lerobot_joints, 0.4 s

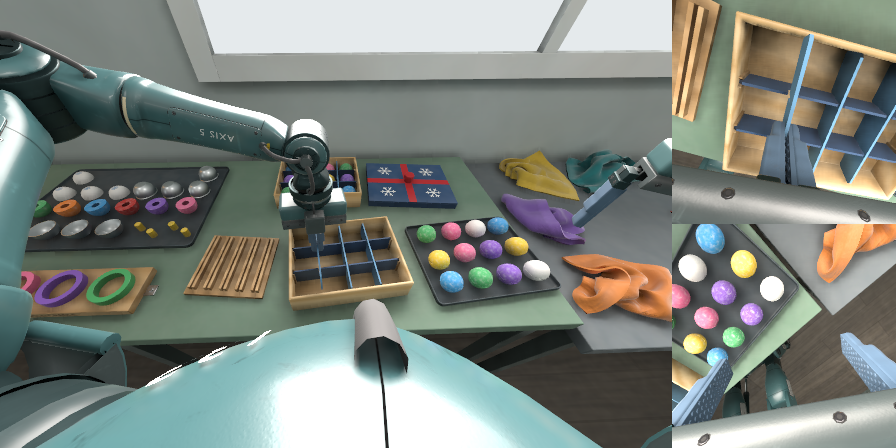R joints 120 79 -102 112 -78 104 -126, 372 -384 213, -1 0 -100, -35 -94 0, 110. L joints 106 31 -110 114 -78 73 -85, 377 88 90, -6 -2 -100, 28 -96 0, 2. Torso joints 413. Base. Head 8 48. Camera 107 11 460, 66 9 -74, 14 -99 0
{"right_j1.pos": 120.0, "right_j2.pos": 78.6, "right_j3.pos": -102.1, "right_j4.pos": 111.6, "right_j5.pos": -77.7, "right_j6.pos": 104.3, "right_j7.pos": -125.8, "right_grip.pos": 100, "left_j1.pos": 106.2, "left_j2.pos": 30.9, "left_j3.pos": -110.4, "left_j4.pos": 113.9, "left_j5.pos": -78.1, "left_j6.pos": 73.4, "left_j7.pos": -85.3, "left_grip.pos": 2, "t1.pos": 413.4, "forward.pos": 0.0, "left.pos": 0.0, "turn_left.pos": 0.0, "pan.pos": 8.0, "tilt.pos": 47.9}

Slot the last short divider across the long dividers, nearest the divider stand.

{"right_j1.pos": 120.0, "right_j2.pos": 78.6, "right_j3.pos": -102.1, "right_j4.pos": 111.6, "right_j5.pos": -77.7, "right_j6.pos": 104.4, "right_j7.pos": -125.9, "right_grip.pos": 100, "left_j1.pos": 105.0, "left_j2.pos": 29.9, "left_j3.pos": -112.6, "left_j4.pos": 116.3, "left_j5.pos": -84.4, "left_j6.pos": 70.9, "left_j7.pos": -80.8, "left_grip.pos": 0, "t1.pos": 413.4, "forward.pos": -0.1, "left.pos": 0.1, "turn_left.pos": 0.0, "pan.pos": 8.0, "tilt.pos": 47.9}
